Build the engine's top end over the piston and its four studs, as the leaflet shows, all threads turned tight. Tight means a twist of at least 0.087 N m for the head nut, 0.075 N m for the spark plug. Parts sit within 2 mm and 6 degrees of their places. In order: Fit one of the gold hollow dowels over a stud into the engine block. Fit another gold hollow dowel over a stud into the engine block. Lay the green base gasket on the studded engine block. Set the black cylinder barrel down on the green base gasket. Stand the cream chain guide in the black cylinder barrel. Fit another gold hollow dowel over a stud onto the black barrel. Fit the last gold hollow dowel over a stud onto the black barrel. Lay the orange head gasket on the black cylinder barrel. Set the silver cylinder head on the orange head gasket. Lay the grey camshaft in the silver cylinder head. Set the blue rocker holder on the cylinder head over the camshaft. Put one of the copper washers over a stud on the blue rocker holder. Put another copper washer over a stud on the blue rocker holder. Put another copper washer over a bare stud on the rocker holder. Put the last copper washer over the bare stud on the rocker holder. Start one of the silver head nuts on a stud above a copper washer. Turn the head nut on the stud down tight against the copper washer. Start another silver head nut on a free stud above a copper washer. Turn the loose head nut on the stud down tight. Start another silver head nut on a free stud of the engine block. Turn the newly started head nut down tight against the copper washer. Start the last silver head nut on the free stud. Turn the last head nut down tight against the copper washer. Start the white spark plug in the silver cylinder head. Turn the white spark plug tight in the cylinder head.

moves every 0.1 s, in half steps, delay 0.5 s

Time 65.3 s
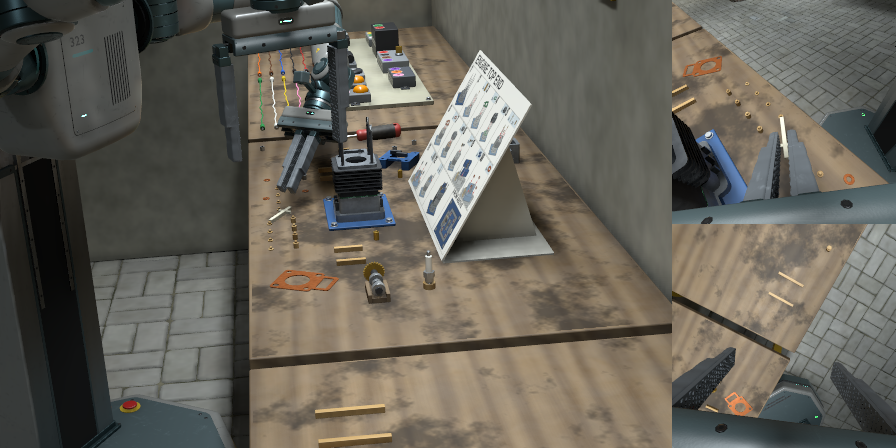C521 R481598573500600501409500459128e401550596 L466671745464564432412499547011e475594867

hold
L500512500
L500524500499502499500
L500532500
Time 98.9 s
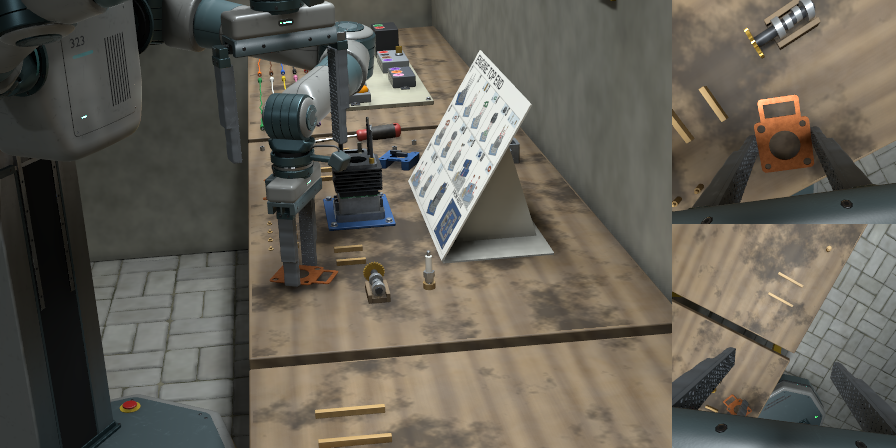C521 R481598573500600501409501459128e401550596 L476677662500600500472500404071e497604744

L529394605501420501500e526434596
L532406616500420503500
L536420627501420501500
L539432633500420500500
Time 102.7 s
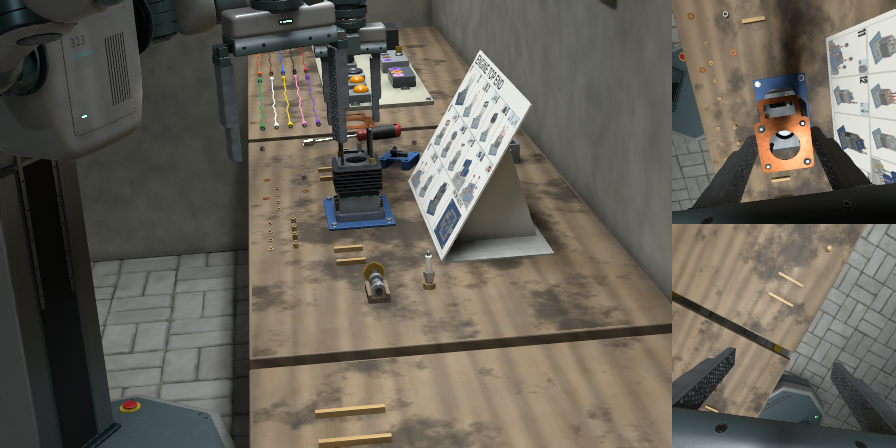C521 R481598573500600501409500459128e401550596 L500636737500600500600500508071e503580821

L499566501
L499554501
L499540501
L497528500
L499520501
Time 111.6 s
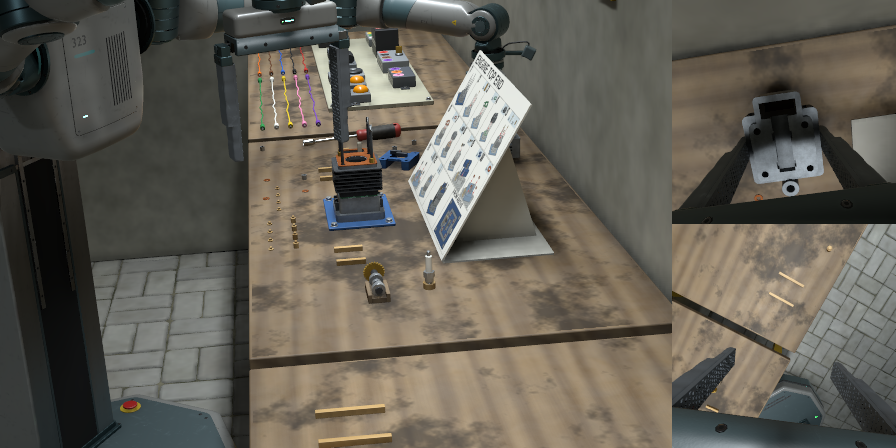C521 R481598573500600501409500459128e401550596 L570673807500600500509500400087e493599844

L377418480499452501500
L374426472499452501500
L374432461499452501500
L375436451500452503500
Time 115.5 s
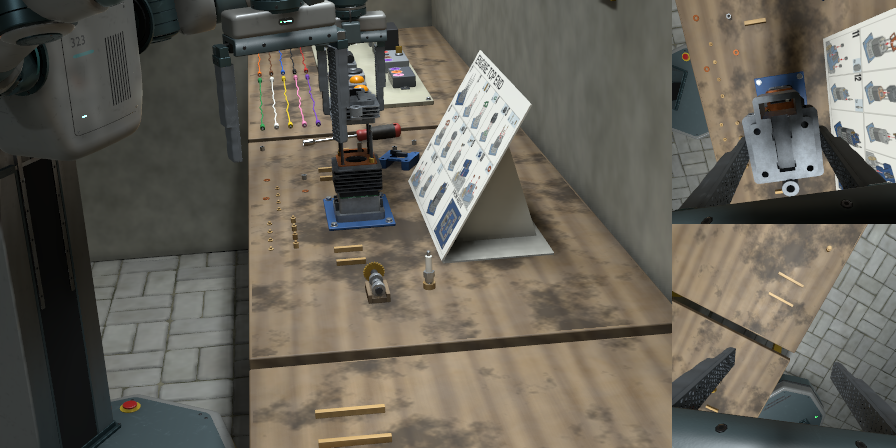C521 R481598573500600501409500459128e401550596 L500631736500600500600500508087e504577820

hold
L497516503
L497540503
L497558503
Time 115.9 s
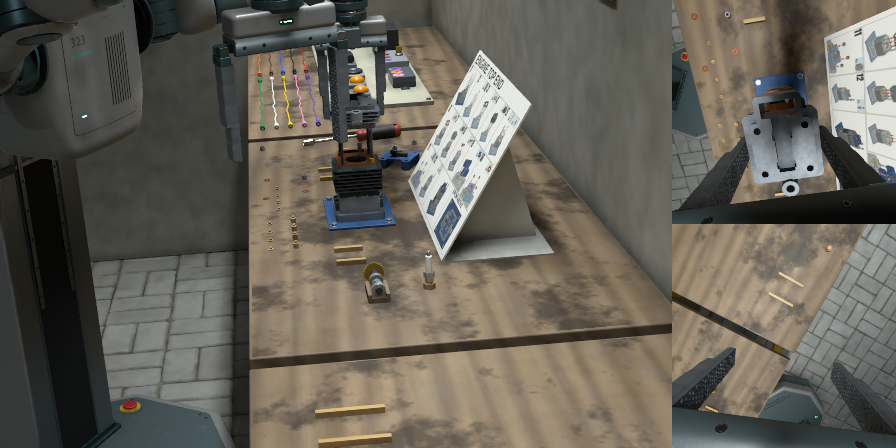C521 R481598573500600501409500459128e401550596 L500633736500600500600500508087e504578820

L499562501
L497552500
L497540500e501522499
L497526500e501512496
L497518500e501508496
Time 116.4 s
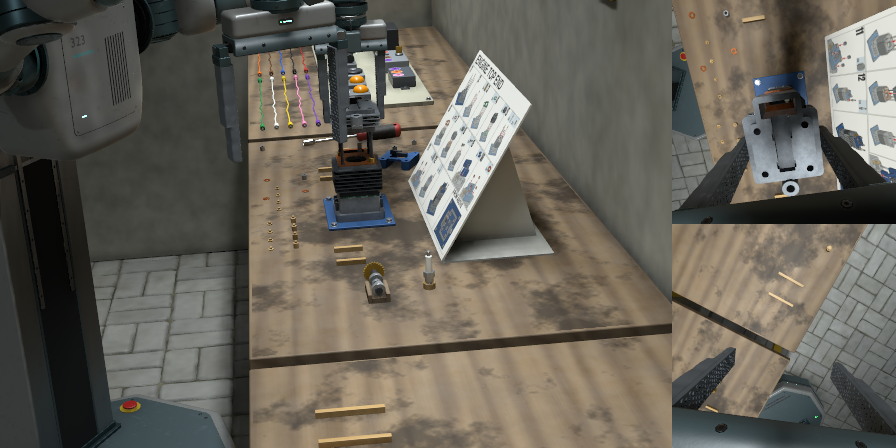C521 R481598573500600501409501459128e401550596 L500636736500600500600500508087e504580820

L497514500e501508496
L499512501e501512496
L499506501e501506493
Le501506496
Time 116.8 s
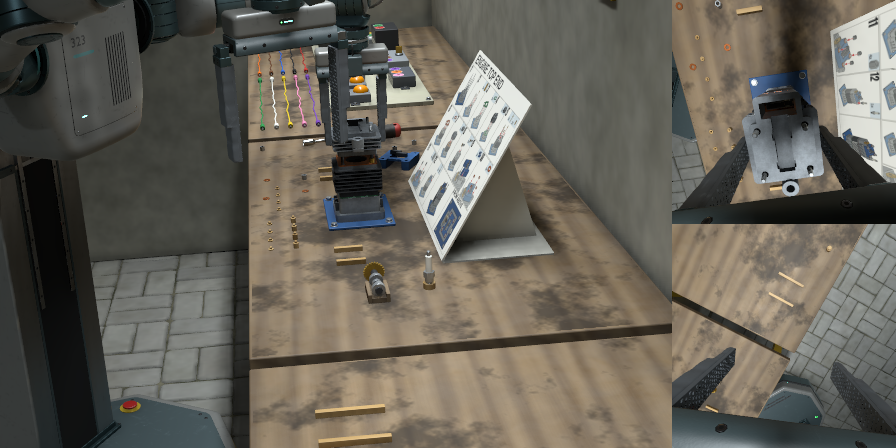C521 R481598573500600501409500459128e401550596 L500646736500600500600500508087e504586821

hold
hold
hold
hold
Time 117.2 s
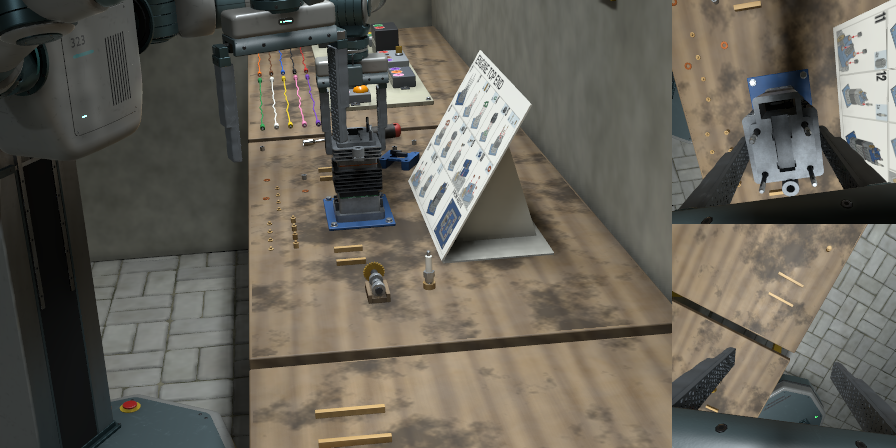C521 R481598573500600501409500459128e401550596 L500650736500600500600500508087e504587821

L497500503
L497500503500500500511
hold
L499494501
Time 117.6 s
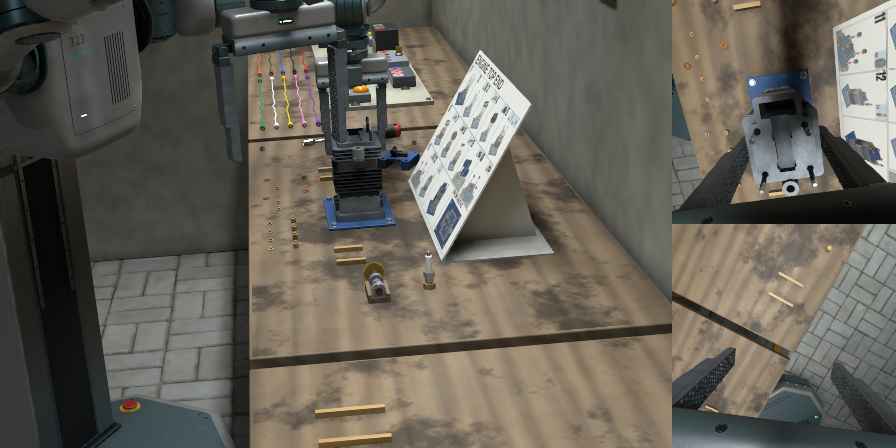C521 R481598573500600501409501459128e401550596 L500650736500600500600500509087e504587821

L497470500
L497438500
L497398500
L500374492500506500500e501432482
L502392450500526500500e511440437
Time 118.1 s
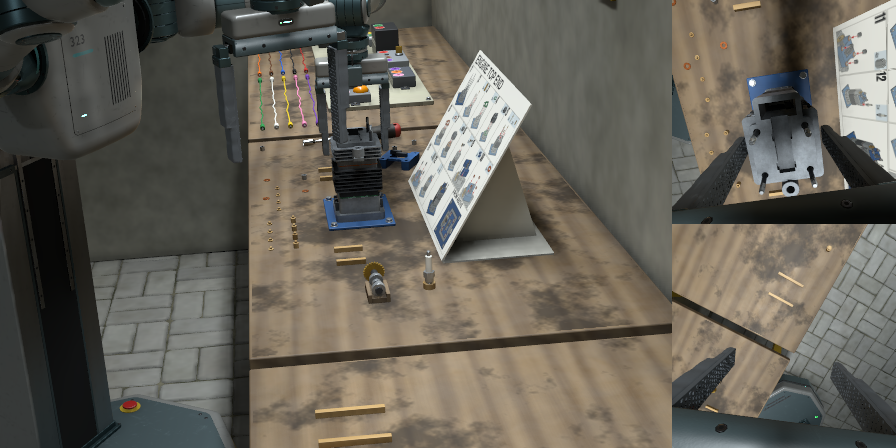C521 R481598573500600501409500459128e401550596 L500650736500600501600500508098e504588821

L507432401500548500500e522462390
L509480359500564500500e527488354
L511510342500570500500
L512530338500572500500
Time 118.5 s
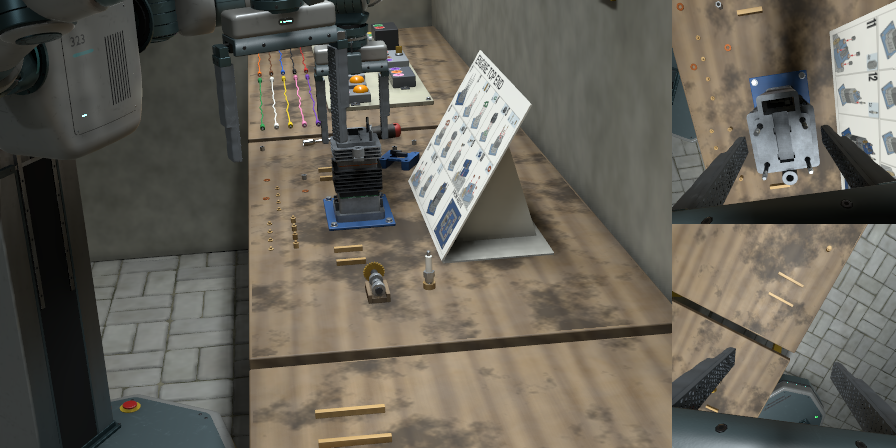C521 R481598573500600501409500459128e401550596 L500642736500600500600500509098e504584820

L512542341499574499490
L511550342499574499500
L511556345499574499500
L513562347499574499500
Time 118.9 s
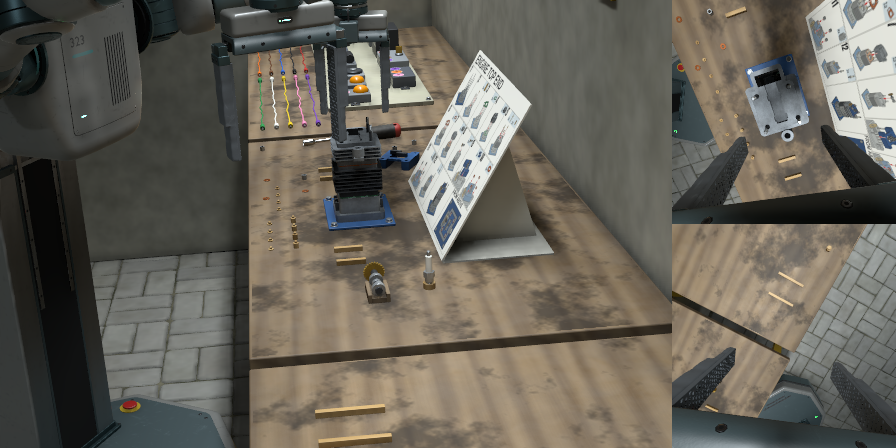C521 R481598573500600501409501459128e401550596 L501628723500600500599500487098e506576806

L513568349497574497500
L513576352497572497500
L512582359497572497500
L511588375497568497500
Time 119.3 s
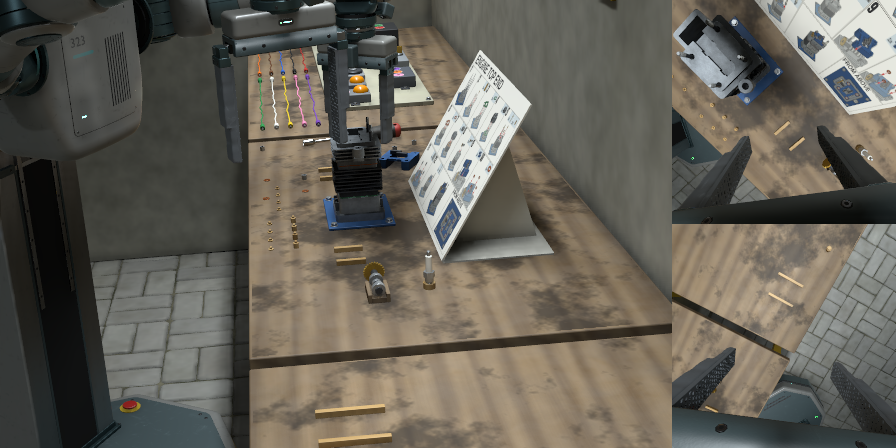C521 R481598573500600501409501459128e401550596 L503634696499600501585501447088e508579780

L509588395497562497500
L509582425497552497500
L505572450497540497500
L504554474499528499500
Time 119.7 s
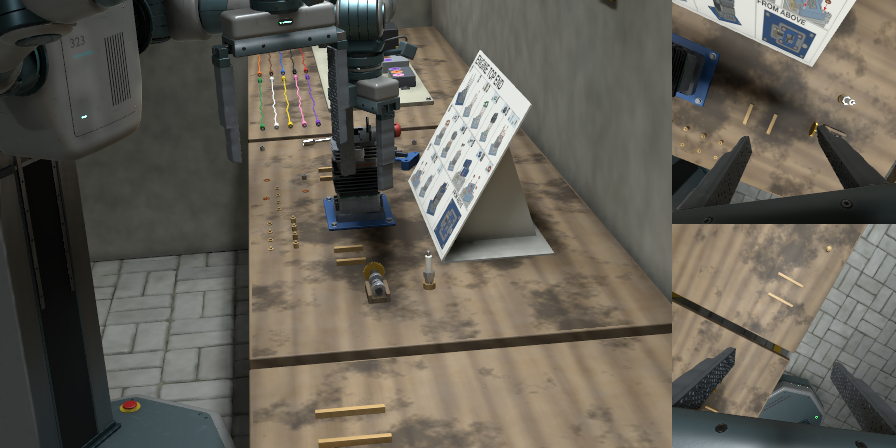C521 R481598573500600501409501459128e400550596 L505644673499600501560501420088e503585755

L501536490499518499500
L501518499
hold
hold
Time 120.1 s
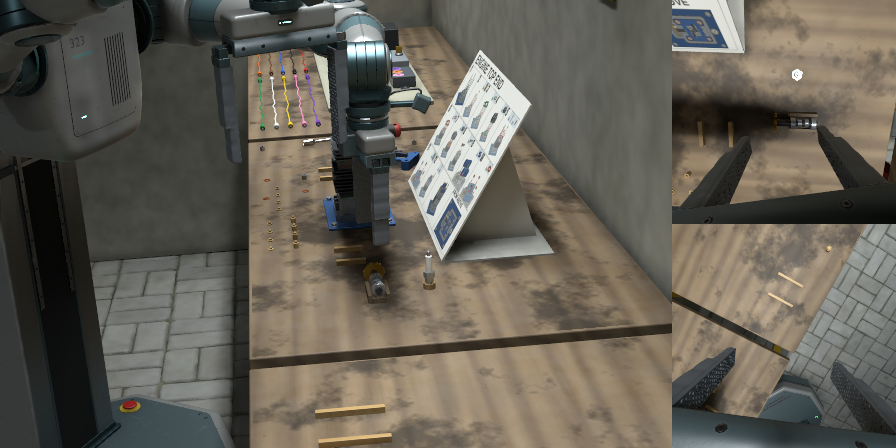C521 R481598573500600501409501459128e400550596 L506659651499600501522501402088e494592735

hold
hold
hold
L499498504
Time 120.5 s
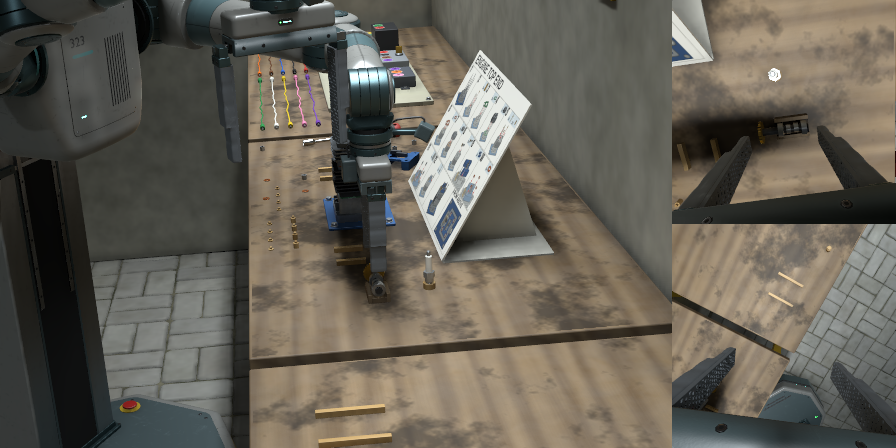C521 R481598573500600501409501459128e400550596 L506667647500600501509501400088e491596731

L500498506
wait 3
L497518503
L497536503
L497548503
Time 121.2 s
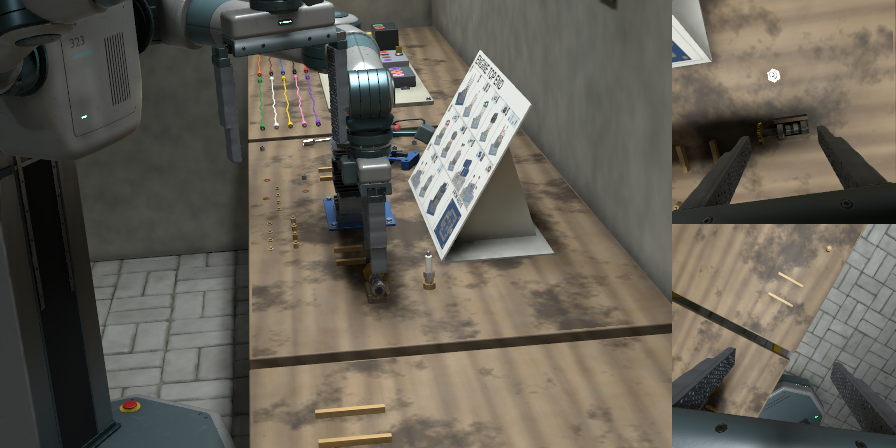C521 R481598573500600501409501459128e400550596 L507667647500600500509500400088e491596732

L497542503
L497532503
L497520503
hold
hold
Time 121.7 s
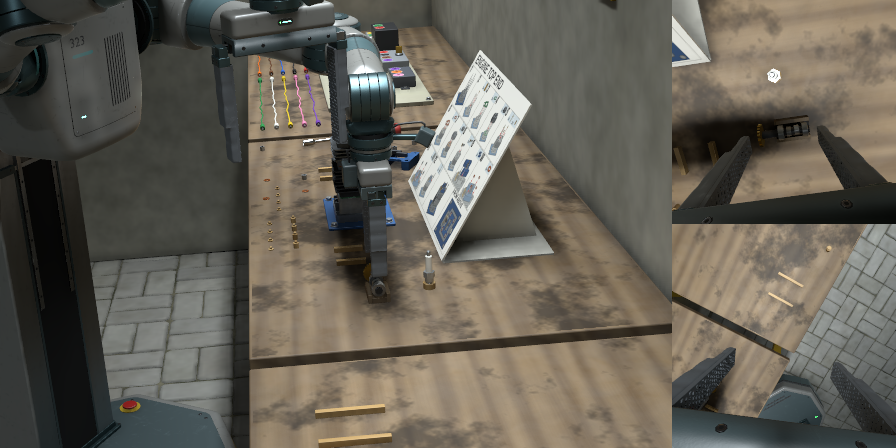C521 R481598573500600501409501459128e401550596 L507669648500600500509500400088e491598732

hold
L499498504500500500460
L499498504500500500460
L499498504500500500460
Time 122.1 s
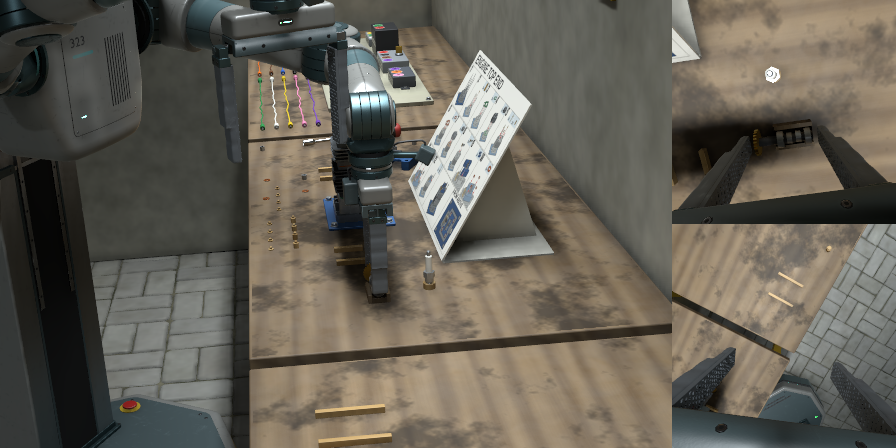C521 R481598573500600501409501459128e401550596 L507676648500600500509500400088e490601731

L499498501500500500490
L499498501500500500490
L499498501497500500490
hold
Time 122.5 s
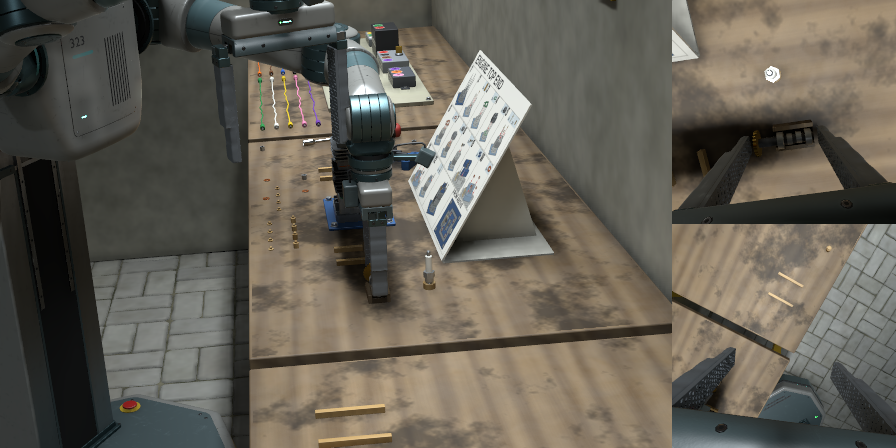C521 R481598573500600501409501459128e400550596 L507677648500600500509500400087e490602731

hold
L499498504500500500500
hold
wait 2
L499474504
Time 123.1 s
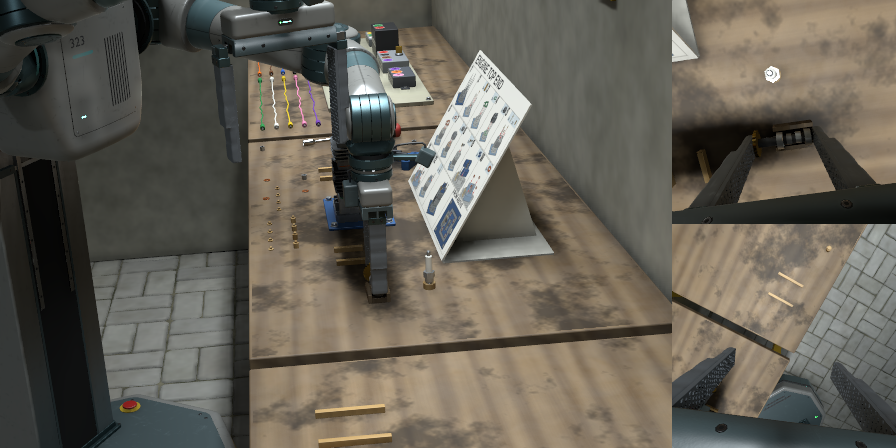C521 R481598573500600501409501459128e401550596 L507677648500600500509500400076e491602732

L499444507
L496404516
L496378529
L494366548
L492364568
L491374590
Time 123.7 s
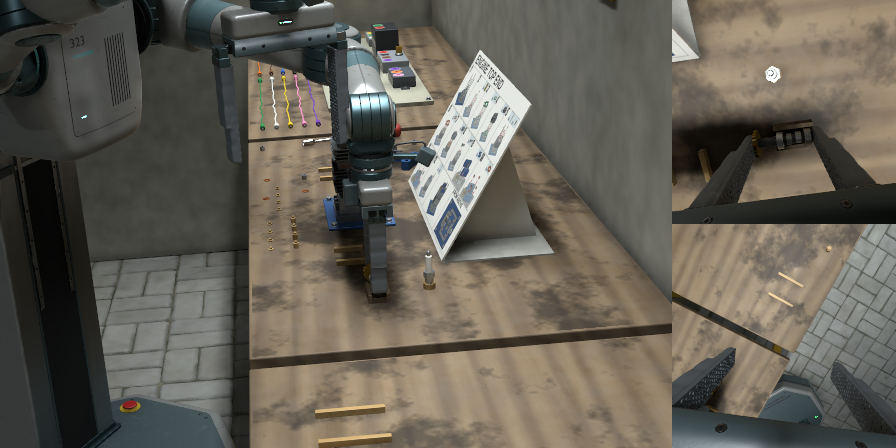C521 R481598573500600501409501459128e400550596 L507676648500600500509500400076e491602732

L491386605
L489402619
L488414629
L487426639
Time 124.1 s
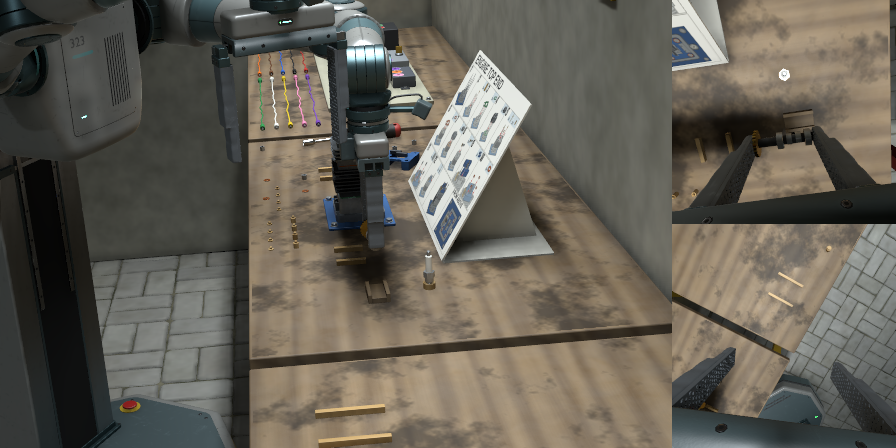C521 R481598573500600501409501459128e400550596 L506656653500600500509500400076e494592737

L487438645
L486450649
L486460652
L485470654
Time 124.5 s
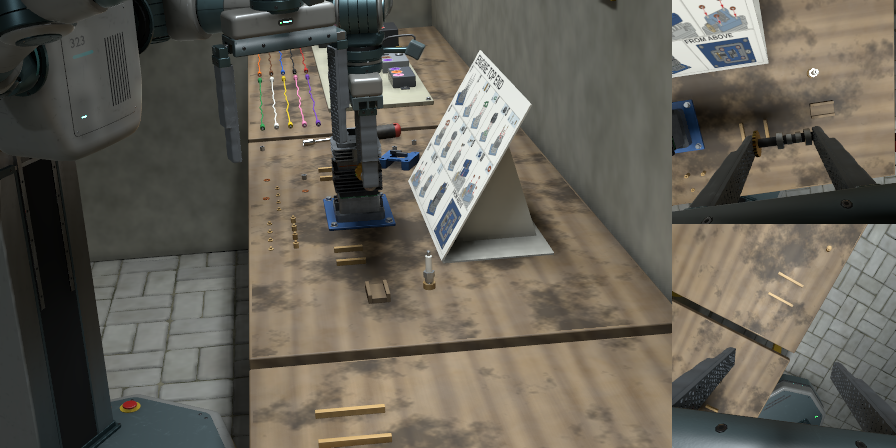C521 R481598573500600501409501459128e401550596 L505638670501600499509499400076e502581753

L485480656
L485490656e491506643
L485500654e483508644
L484516642
